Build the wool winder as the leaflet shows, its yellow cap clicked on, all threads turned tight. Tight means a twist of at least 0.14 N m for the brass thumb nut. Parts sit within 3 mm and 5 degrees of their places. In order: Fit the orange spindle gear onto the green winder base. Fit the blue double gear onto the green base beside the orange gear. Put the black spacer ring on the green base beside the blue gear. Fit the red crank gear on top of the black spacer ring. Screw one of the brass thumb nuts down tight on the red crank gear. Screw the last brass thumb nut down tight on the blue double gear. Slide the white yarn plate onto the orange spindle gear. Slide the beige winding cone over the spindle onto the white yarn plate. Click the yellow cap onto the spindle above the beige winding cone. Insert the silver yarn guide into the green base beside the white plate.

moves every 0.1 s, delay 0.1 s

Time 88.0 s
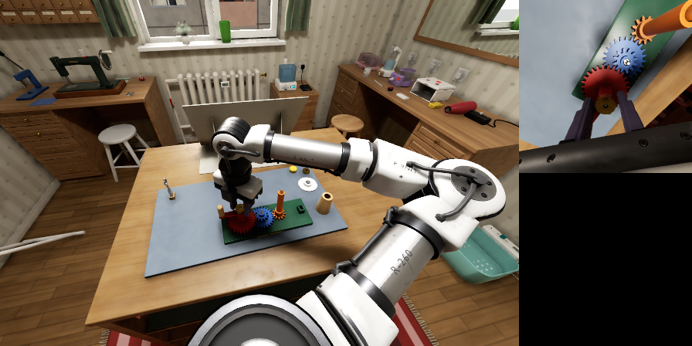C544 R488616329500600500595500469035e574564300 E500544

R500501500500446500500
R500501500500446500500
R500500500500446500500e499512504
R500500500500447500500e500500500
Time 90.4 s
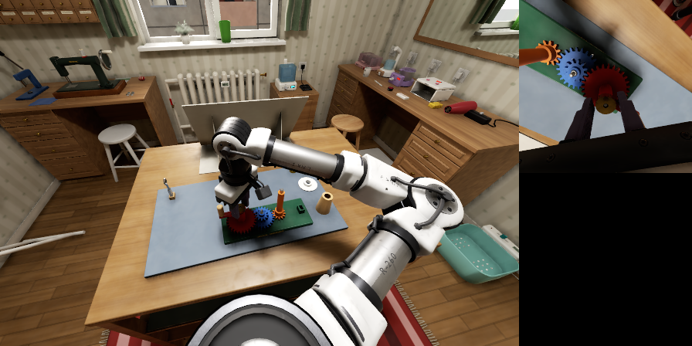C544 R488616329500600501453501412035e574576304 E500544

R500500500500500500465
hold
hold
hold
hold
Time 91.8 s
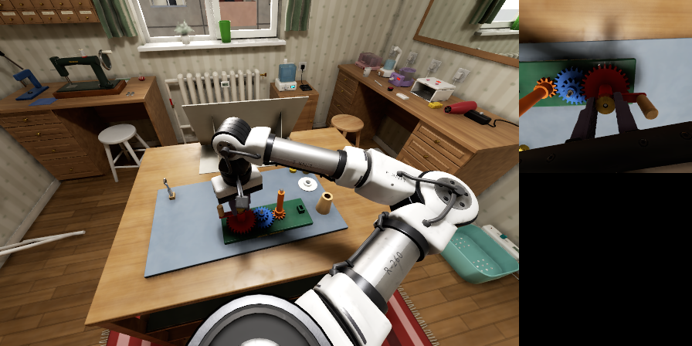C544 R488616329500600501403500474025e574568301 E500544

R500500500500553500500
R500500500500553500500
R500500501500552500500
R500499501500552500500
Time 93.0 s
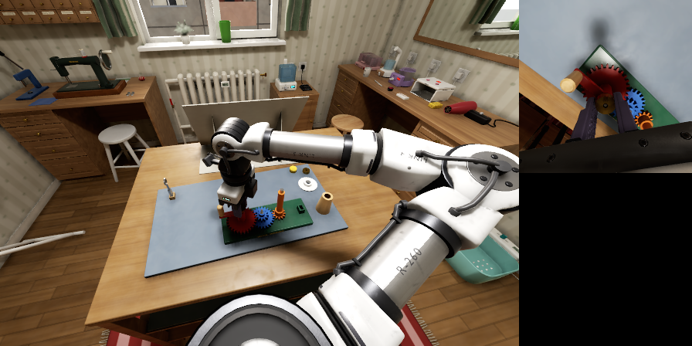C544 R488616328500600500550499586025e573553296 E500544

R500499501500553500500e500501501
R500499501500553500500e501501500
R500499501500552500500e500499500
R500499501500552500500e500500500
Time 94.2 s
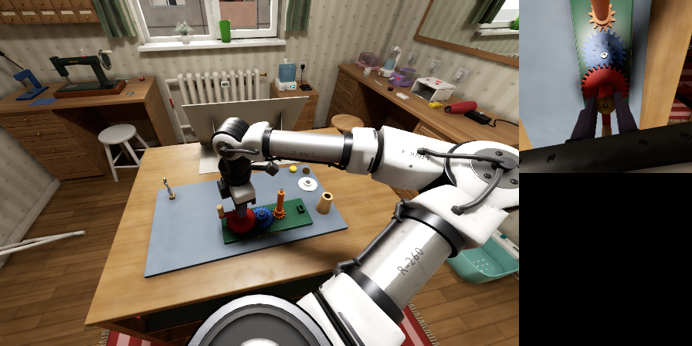C544 R488616328500600500525500403025e572547295 E500544

hold
R500499501500503500500
hold
hold
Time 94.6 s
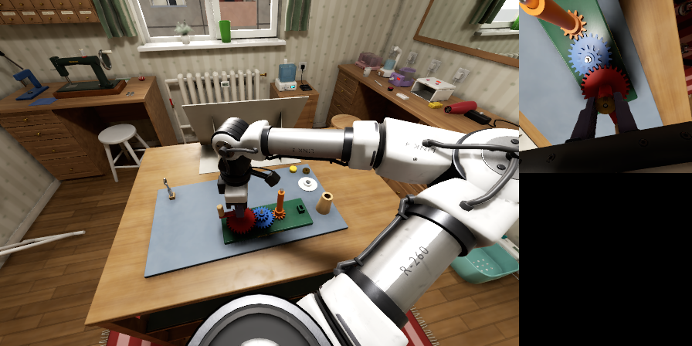C544 R488616328500600500503500400025e571545294 E500544

R500499501500499500510
hold
hold
hold
hold
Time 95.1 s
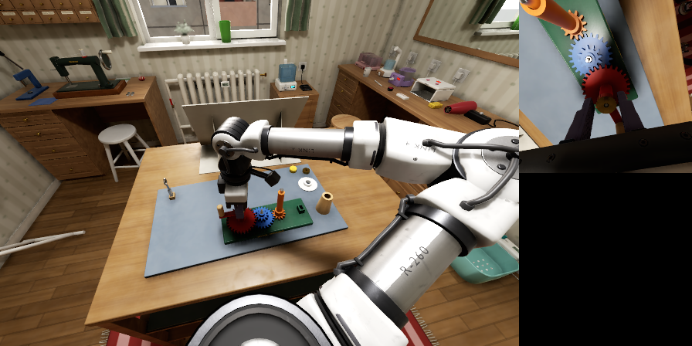C544 R488616329500600500503500400035e571545294 E500544

R500500499500493500500
R500500499500485500500e503509503
R500501500500470500500
R500501500500455500500
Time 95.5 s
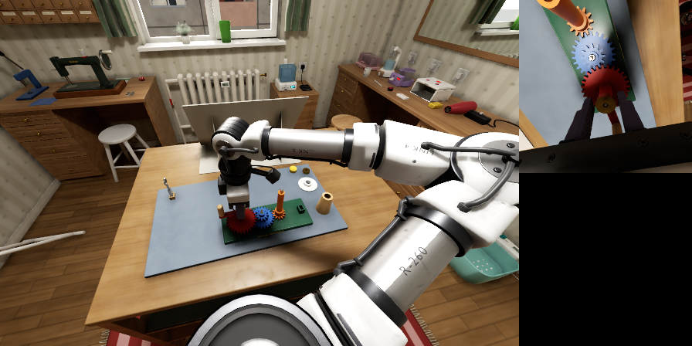C544 R488616329500600500527500404035e572549295 E500544

R500500500500448500500
R500500500500447500500e504524508
R500500500500446500500
R500501500500446500500
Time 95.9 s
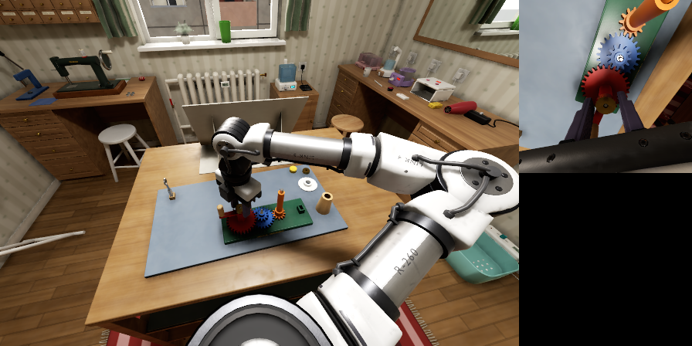C544 R488616329500600500587500451035e574559298 E500544

R500501500501446500500
R500500499500446500500
R500500500500446500500e501521506
R500500500500446500500
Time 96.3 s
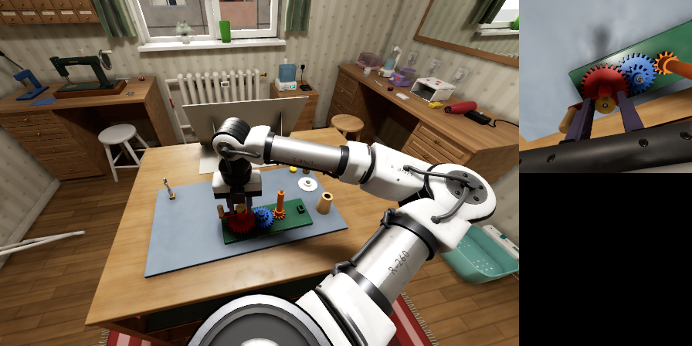C544 R488616329500600500596500530035e574567301 E500544

R500500500500446500500
R500500500500446500500e499501501
R500500500500446500500
R500500500500446500500e500500500
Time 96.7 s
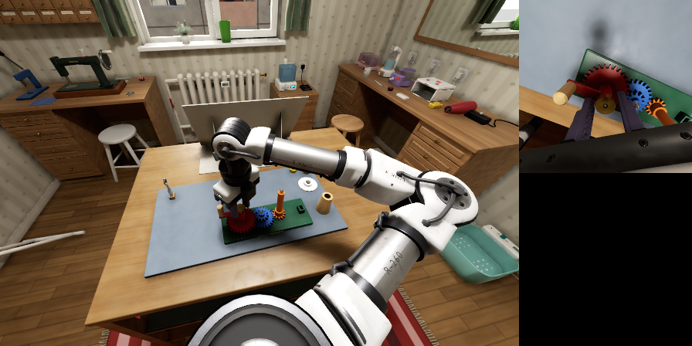C544 R488616329500600500545499590035e574571302 E500544

R500500500500445500500e500496499
R500500500500445500500
R500500500500446500500e500503501
R500500500500446500500e500496499
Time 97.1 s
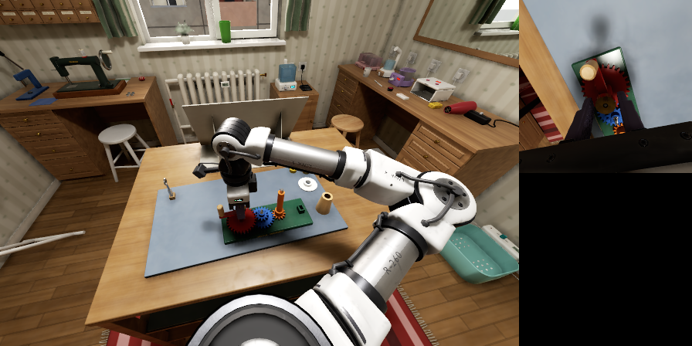C544 R488616329500600501465500594035e574571302 E500544

R500500500500446500500
R500500500500447500500e500497499
R500500500500464500500e502490496
R501500500500486500500
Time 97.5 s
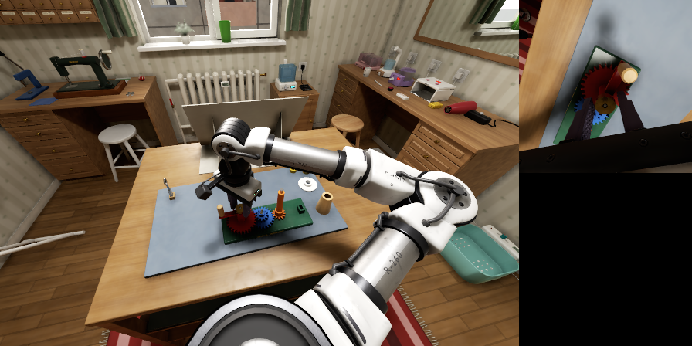C544 R488616328500600501413500549035e574569301 E500544

R500500500
R500500500500500500465
hold
hold
hold
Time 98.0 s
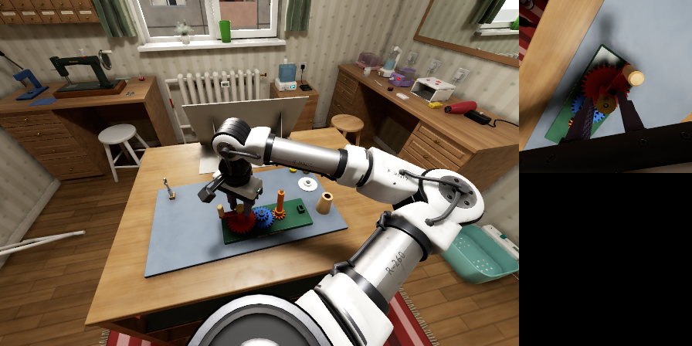C544 R488616328500600501412500547035e574569301 E500544

hold
R500500500
R500500500500501500500
R500500500500511500500
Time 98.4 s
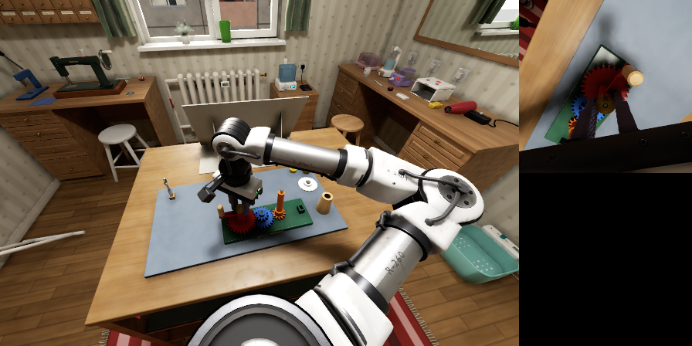C544 R488616329500600501412500547025e574569301 E500544

R500500500500525500500
R500500500500539500500
R500500500500549500500
R500500500500554500500
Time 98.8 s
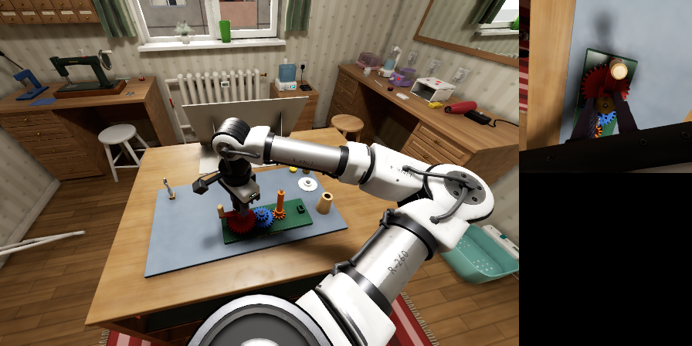C544 R488616329500600501448500586025e574563300 E500544

R500500500500555500500
R500500500500555500500
R500500501500555500500
R500500501500555500500e498483494
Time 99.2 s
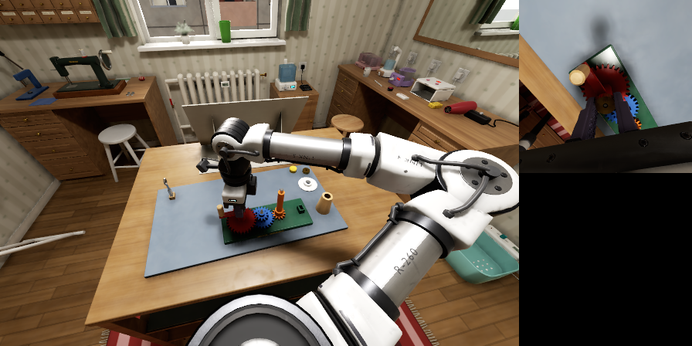C544 R488616329501600500528500596025e573554297 E500544

R500500501500556500500e500494497
R500499500500556500500e501500499
R500499500500555500500e501503501
R500499501500555500500e501502501
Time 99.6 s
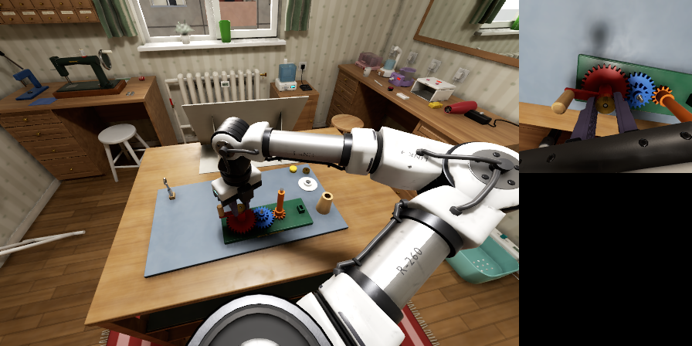C544 R488616328500600500589500545025e573553296 E500544

R500499501501555500500e501501500
R500499501501555500500e499495498
R500499501500555500500e500500500
R500499501500556500500e500498499
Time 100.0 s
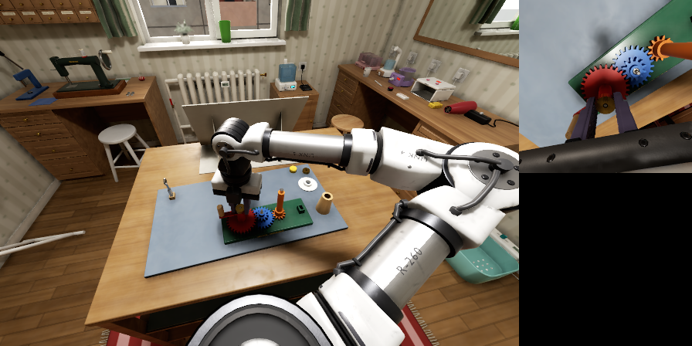C544 R488616328500600500594500465025e573552296 E500544

R500499501500555500500e501503501
R500499501500548500500e500501501
R500499501500540500500
R500499501500532500500
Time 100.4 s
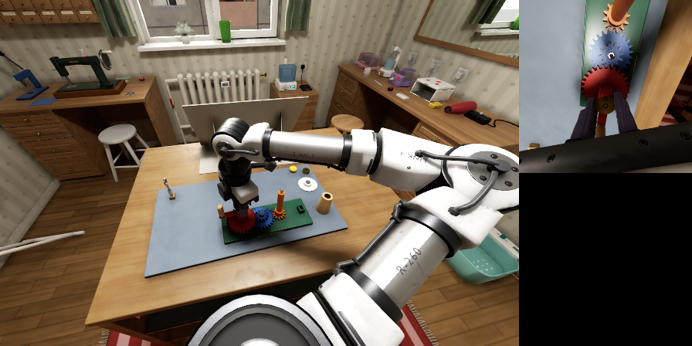C544 R488616328500600500548500412025e573552296 E500544

R500499501500525500500
R500499501500520500500
R500499501500516500500
R500499501500510500500
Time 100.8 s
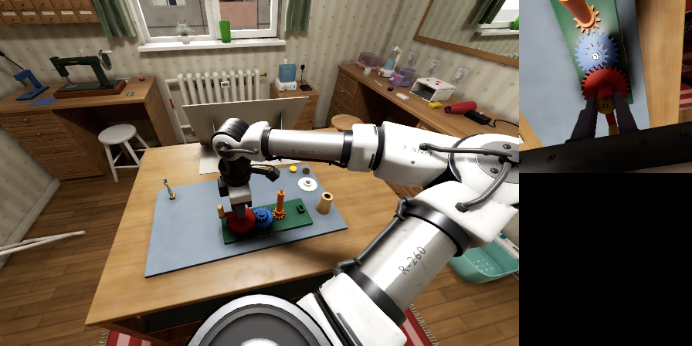C544 R488616328500600500519500402025e572547295 E500544

R500499501500505500500
hold
hold
R500499501501501500510
hold
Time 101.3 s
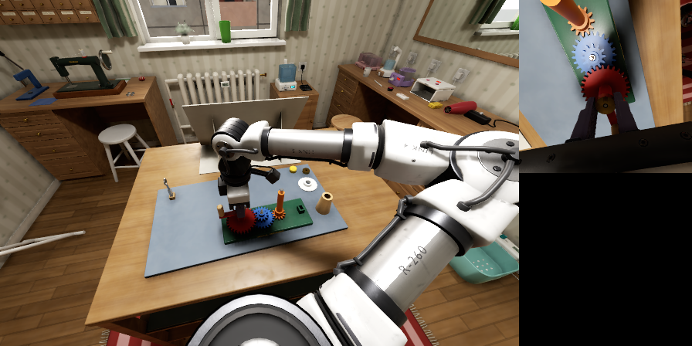C544 R488616328500600500516500401025e572547294 E500544

hold
hold
hold
hold
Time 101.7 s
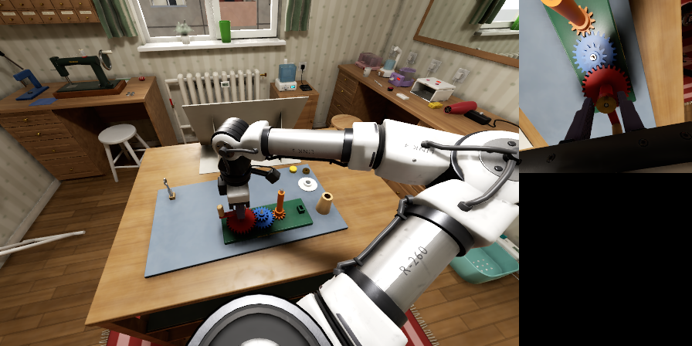C544 R488616329500600501515501401035e572546294 E500544

R501497500e502506501
R501488500e504512502
R506482506500498500508e506515501
R519485518500494500500e509514496
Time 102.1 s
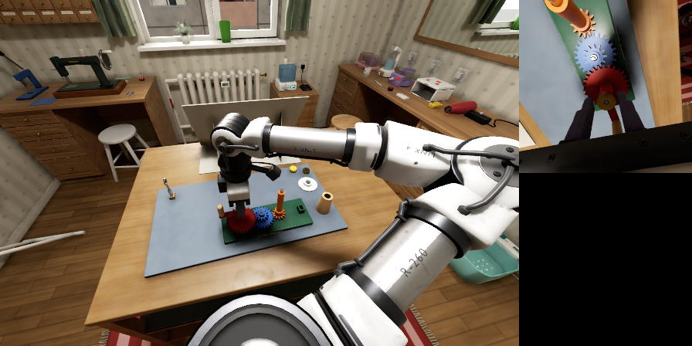C544 R489611330500600501516501401035e573550295 E500544

R531491531499490500500
R541497540499487500500
R546501544500486500500
R547505546501486500500
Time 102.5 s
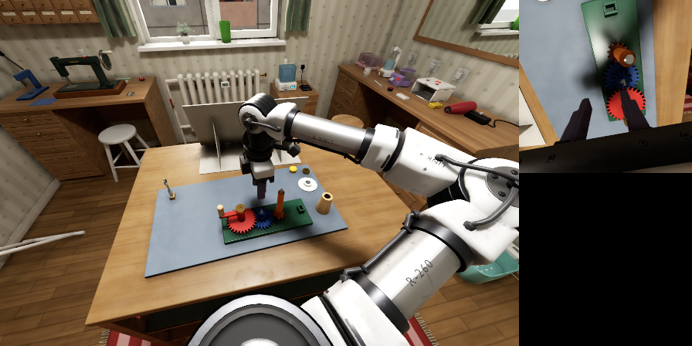C544 R505609346500600500533500406043e578557292 E500544

R547508546500485499500
R546510546500485499500
R546512546501485500500
R546514546501486500500
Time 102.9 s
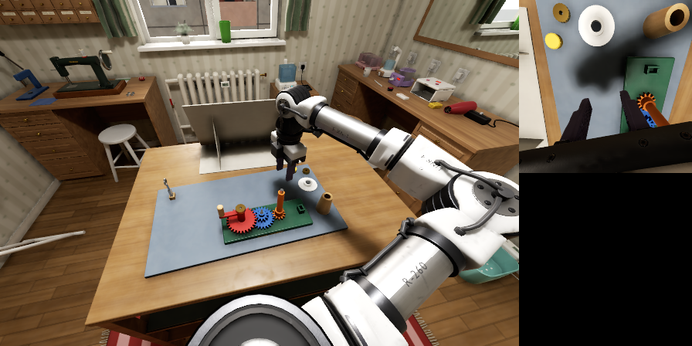C544 R525613366500600500553500415043e578564293 E500544

R545517545501486499500
R541522542501487499500
R534524535501489499500
R522524523501492499500
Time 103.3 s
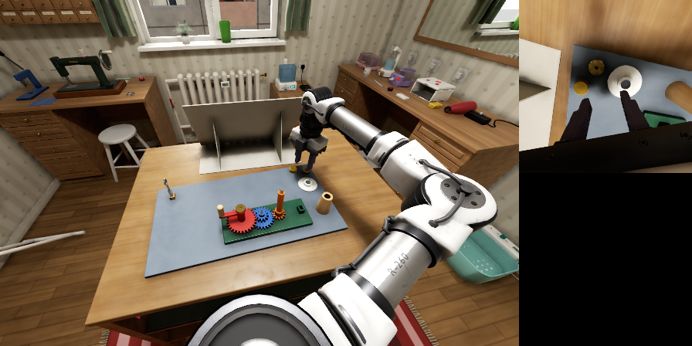C544 R542621384500600500568500426043e575570300 E500544

R511519512
R504509505501498500500
R501502502
hold
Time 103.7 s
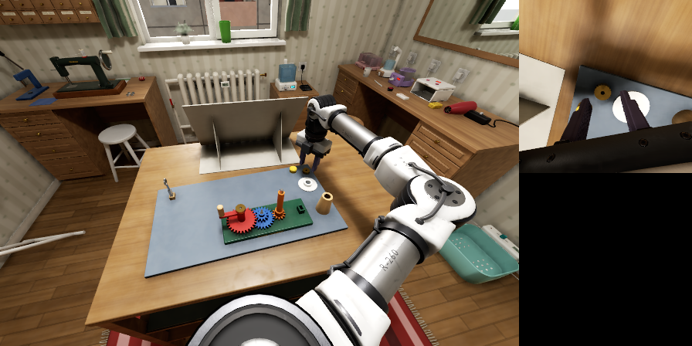C544 R545626388500600501571501429043e575573301 E500544

hold
R500492500
R500485500
R499489500e499498501
R498500500
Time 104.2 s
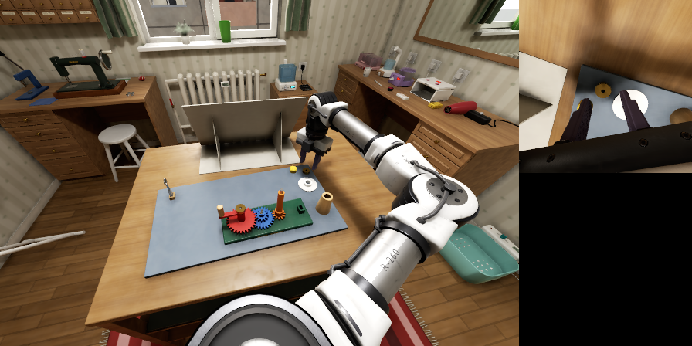C544 R545622388500600501571501429043e575571301 E500544

R499509501
R500512501
R500509500
hold
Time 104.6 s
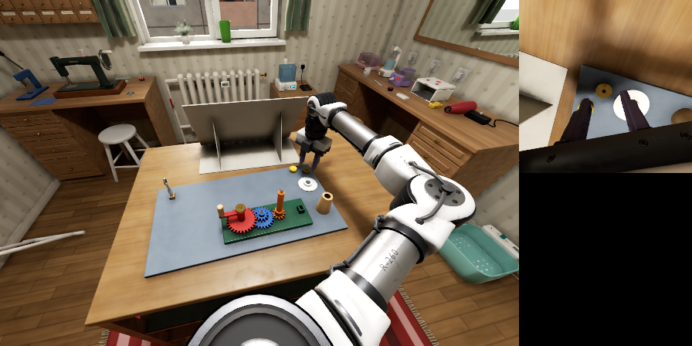C544 R545626388500600501571500429043e575573302 E500544

hold
hold
R500489500
R500482500
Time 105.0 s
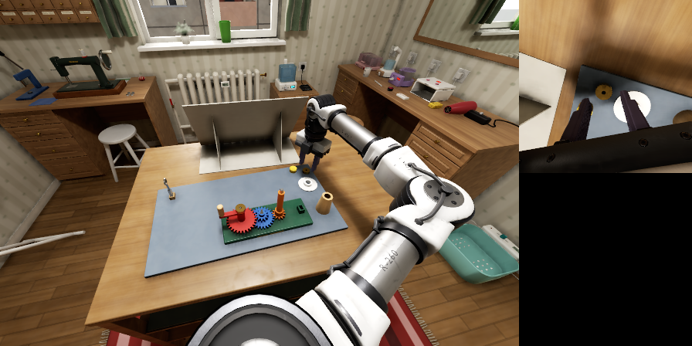C544 R545624388500600501571501429043e575572302 E500544

R500495500
R500513500
R500515500
hold
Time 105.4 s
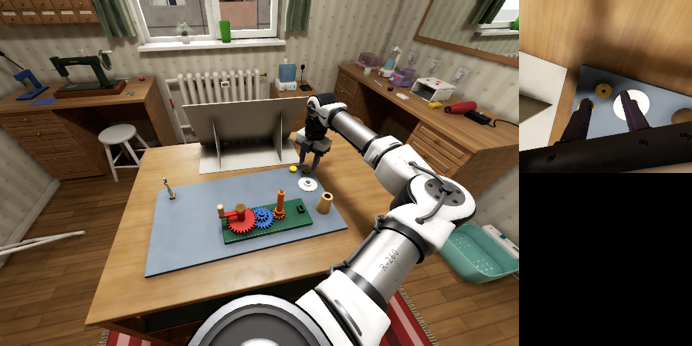C544 R545626388500600501571500429043e575573301 E500544

hold
hold
R500490500
R500483500
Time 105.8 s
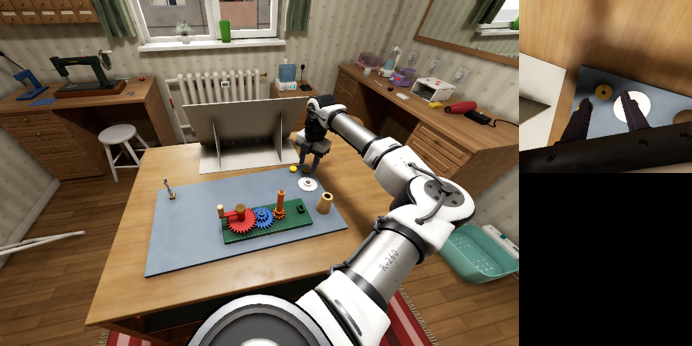C544 R545624387500600501571501429043e575572301 E500544

R500495500
R500513500
R500515500
hold
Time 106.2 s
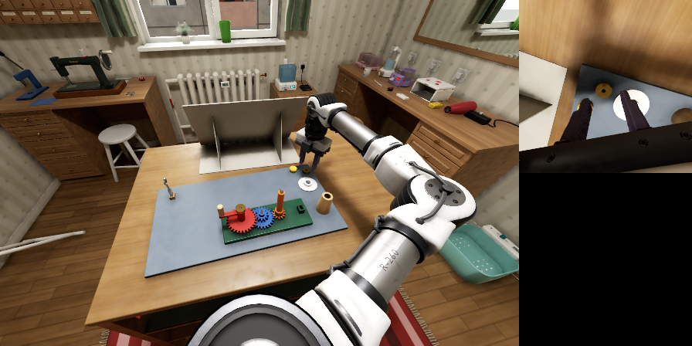C544 R545626387500600501571500429043e575573301 E500544

hold
hold
R500490501
R500482501
